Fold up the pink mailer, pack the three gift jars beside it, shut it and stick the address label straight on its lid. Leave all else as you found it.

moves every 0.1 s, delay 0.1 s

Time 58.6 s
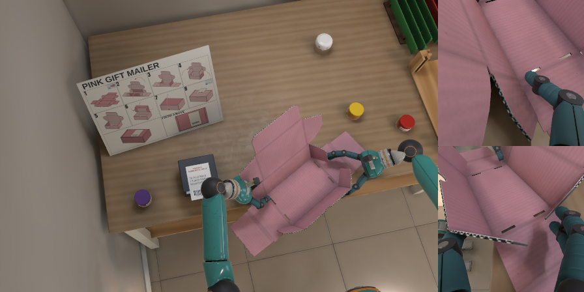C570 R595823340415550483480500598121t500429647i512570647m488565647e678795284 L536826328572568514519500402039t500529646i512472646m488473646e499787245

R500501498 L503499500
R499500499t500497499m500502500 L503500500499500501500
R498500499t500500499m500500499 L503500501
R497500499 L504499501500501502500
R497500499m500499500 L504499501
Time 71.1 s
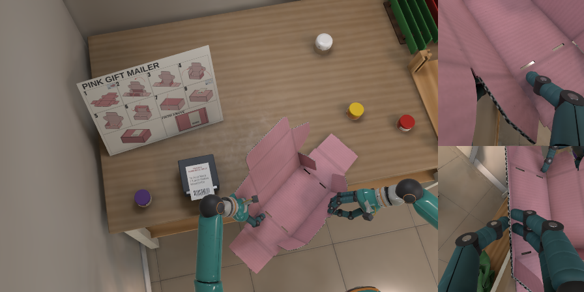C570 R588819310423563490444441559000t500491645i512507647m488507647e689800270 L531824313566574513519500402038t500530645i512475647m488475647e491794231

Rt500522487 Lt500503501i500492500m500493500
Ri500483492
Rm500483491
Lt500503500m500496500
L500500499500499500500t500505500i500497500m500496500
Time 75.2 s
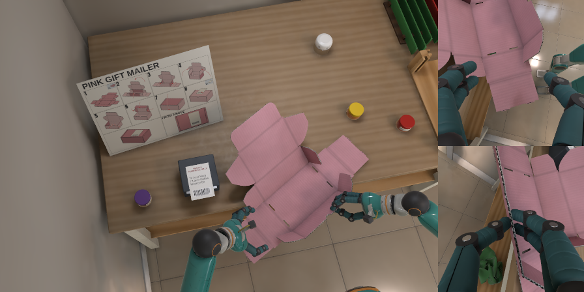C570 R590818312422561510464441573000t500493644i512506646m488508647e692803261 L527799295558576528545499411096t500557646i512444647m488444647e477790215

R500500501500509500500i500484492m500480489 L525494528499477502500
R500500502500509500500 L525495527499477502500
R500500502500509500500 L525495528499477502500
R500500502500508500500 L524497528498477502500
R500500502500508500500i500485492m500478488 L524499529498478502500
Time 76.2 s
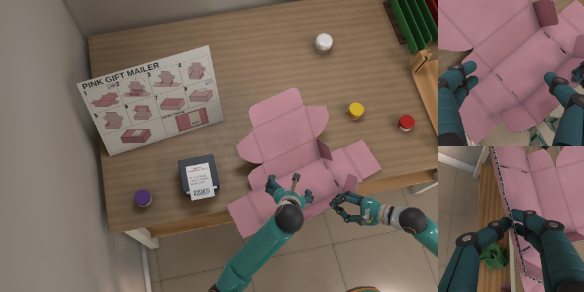C570 R590818314428561533486441580000t500493644i512506646m488508646e688809253 L553797324515583554596501471096t500557646i512444647m488444647e501788245

R496501497500506499500 L525505529499478502500
R495501497500505499500 L525505529499478502500
R495501497500504498500 L523504527498479502500
R497501499501503499500 L515502517499487501500
L505501506500495501500
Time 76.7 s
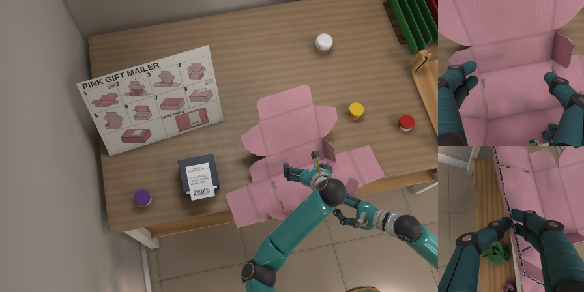C570 R588819313433563540493441581000t500493644i512506646m488508646e683813251 L566799340489585552599505513096t500557646i512444647m488444647e525781260

hold
hold
R500500500499502499500
R500500499499504499500
R499499499500505500500
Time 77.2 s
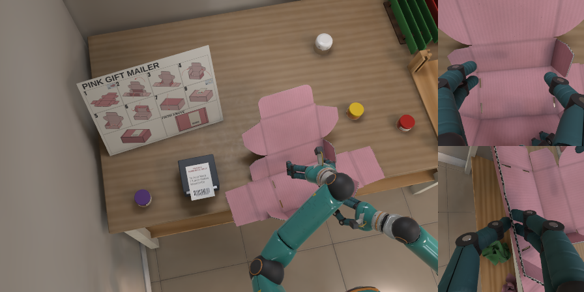C570 R588819313434563541494441581000t500493644i512506646m488508646e682814250 L567800341486585551598506517096t500557646i512444647m488444647e528780261

R499500499500506500500 L500502500
R499500499500506500500 L500511500500501500500
R499500498500505500500 L501520500
R499500498500505500500 L501524500
R498500499500505500500t500519490 L502524501500501500500e498508494
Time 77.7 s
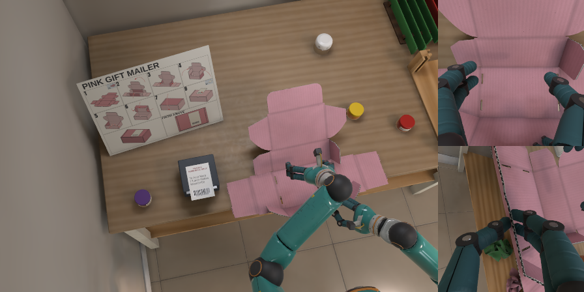C570 R587819312439563547502441581000t500493644i512506646m488508646e678816247 L567804341486585551598506516096t500557646i512444647m488444647e528782259

R498500499500506500500 L501525501500501500500
R499500499500505500500 L500524501
R500500499500503500500 L501525500500501500500
R500500500 L502523500
L501520500
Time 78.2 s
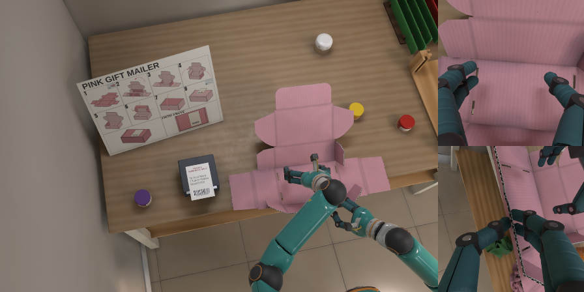C570 R587819312443563552509441580000t500493644i512506646m488508646e674818243 L568818342487585552599506515096t500557646i512444647m488444647e528787256

L500518501
L500516500
L500515500
L500509500
hold
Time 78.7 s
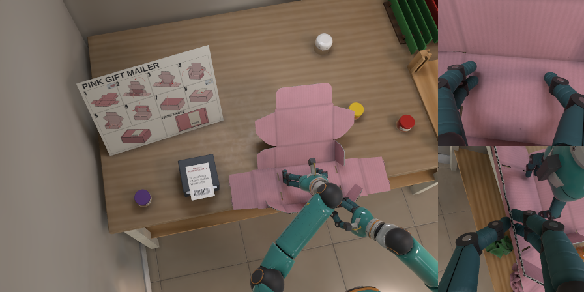C570 R586819312443563553509441580000t500493644i512506646m488508646e674818243 L568827342487585552599506515096t500557646i512444647m488444647e529790254

L499501500500501500500
hold
L500501500500500500500
hold
L500504500
L500507500
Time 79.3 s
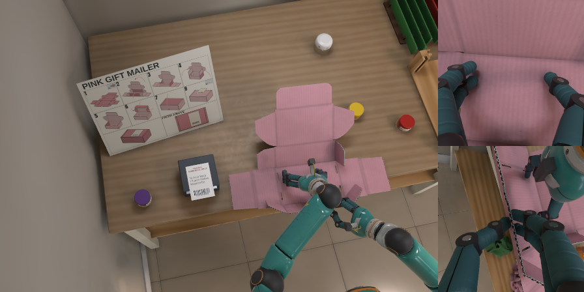C570 R586819312443563553509441580000t500493644i512506646m488508646e674818243 L568828342488584552599505514096t500557646i512444647m488444647e529791253

Rm500478488 L499509499m500501500
L499512499
L498514499m500502500
L498515499t500501500
Lm500503501
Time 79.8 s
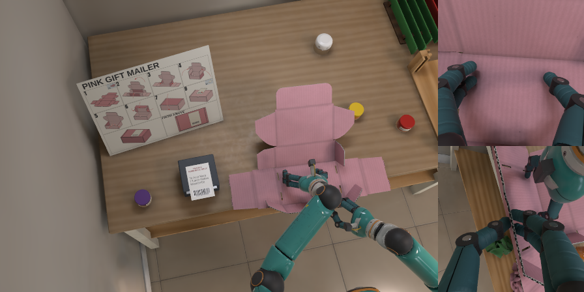C570 R586819311443563553509441580000t500493644i512506646m488508646e674818243 L569828342489584554599505514096t500556645i512444647m488442646e529791253

Lt500502500m500504501
Lm500505501
hold
Rt500514493i500488494m500483491 L498515499m500506502
Rt500505498i500496498m500494497 L498516499t500503501
Rt500499500i500501500m500501500
Rt500498500i500502500m500502500 Lm500507503
Rt500497500i500503500m500503500 Lm500507502
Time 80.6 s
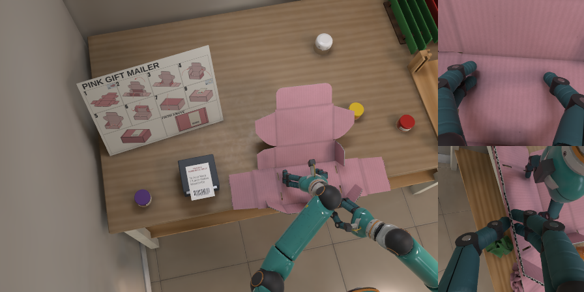C570 R587819311443563553509441580000t500491645i512507646m488510647e674818243 L569828342489583554599505514096t500556646i512444647m488442646e529791253

Rt500496500i500504500m500504500 L498516499m500508502
Rt500486500i500513500m500512500
Rt500479501i500521501m500519500 Lm500508502
Rt500474501i500523501m500523500 Lt500503500m500508502
Rt500472501i500527501m500526500 Lt500504500
Rt500472500i500530500m500529500 Lm500509502
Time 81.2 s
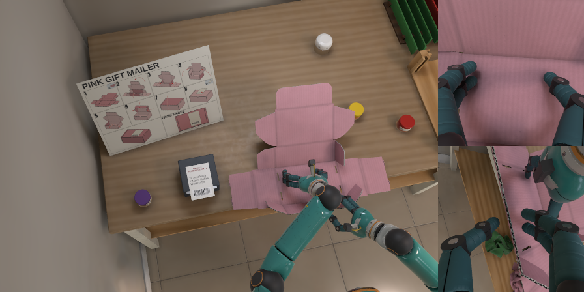C570 R586819311443563553509441580039t500471646i512526647m488527647e674818243 L568828342488583554599505514096t500557646i512444647m488442646e529791253

Rt500474499i500530499m500528499
Rt500471499i500530499m500530499
Rt500473495i500525496m500525496 Lm500509502
Rt500475491i500528489m500528489 L499516500
Rt500475484i500529484m500529484
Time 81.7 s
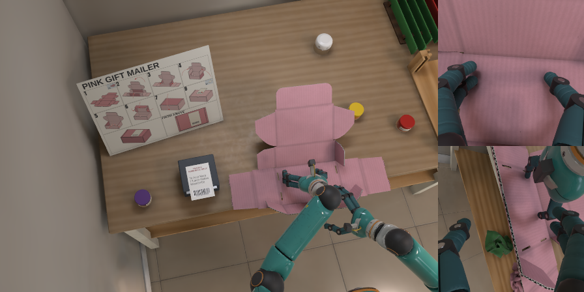C570 R586819311443563553509441580125t500428645i512569647m488570647e673818243 L568828342488583554599505514096t500557646i512444647m488443647e529791253

Rt500477484i500527484m500526485
Lm500509502
Rt500492493
Ri500502498 Lm500510502
Rm500501499
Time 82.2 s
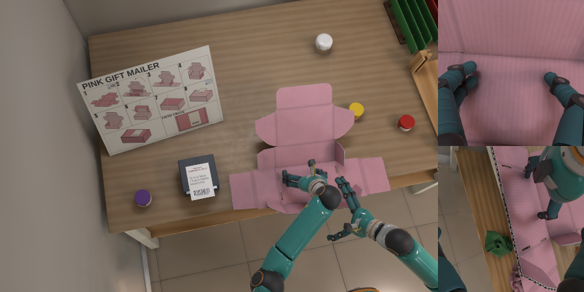C570 R586819311443563553509441580126t500399627i512602629m488601629e673818243 L568828342488584554599505514096t500557646i512444647m488443647e529791253

Lt500503499m500510501
hold
hold
Lt500502500
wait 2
Lt500502501m500510502
R501500502
R503497500499497502500 Lt500501501
R506494497499494504500
R508493496499493505500 L499517500
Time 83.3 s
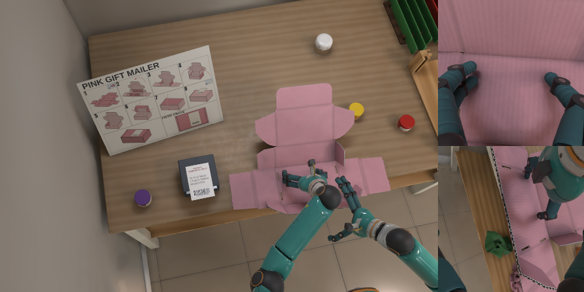C570 R587818311441562552508441581126t500398626i512601630m488602629e675818244 L568828342488584554599505514097t500558645i512444647m488443646e529791253

R507492496499493505500 Lm500511502
R507492496499493505500
R507492496498493506500
R508491497498492506500
R509492498499492505500
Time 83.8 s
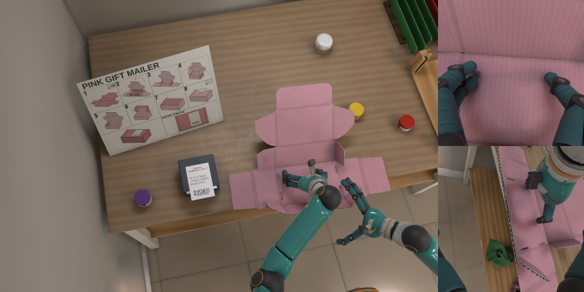C570 R591813307429557542504443582126t500398626i512601630m488602629e685813243 L568828342488584554599505514097t500557645i512444647m488443646e529791253

R512495499499491504500
R515497500498491504500 Lm500512502
R516498502498491503500
R516499504499491503500
R517500504499491503500 Lt500501501
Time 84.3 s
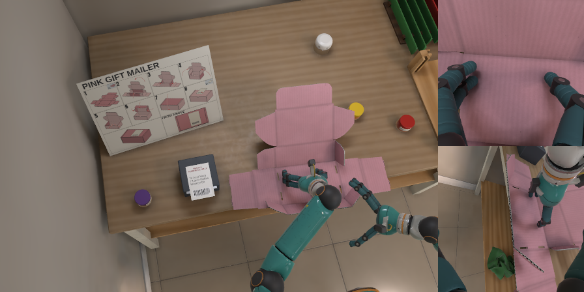C570 R597809306419552529494445583126t500398626i512601630m488602629e698805245 L568828342488583554599505514097t500557645i512444647m488443646e529791253

R517500504499492502500
R516500504499492502500
R516500504498491502500 L499517500
R516500504498491502500
R516500504498492503500 Lm500512502
